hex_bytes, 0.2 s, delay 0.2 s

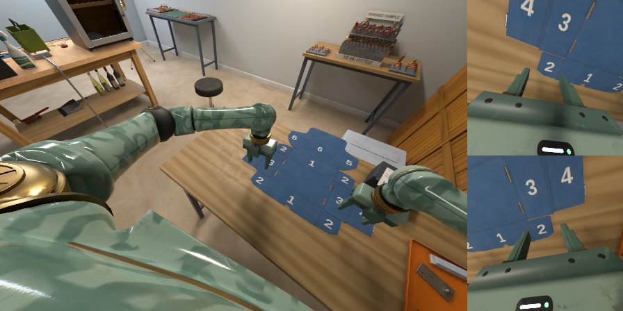R 377 497 165, 0 100 8, 77 5 -64, 60. L 97 494 363, 7 100 -7, 85 -10 -52, 60. Base. Camera 592, 0 78 63, 100 0 0

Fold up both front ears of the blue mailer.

80080080080080080073E80080080080080080073E800800800
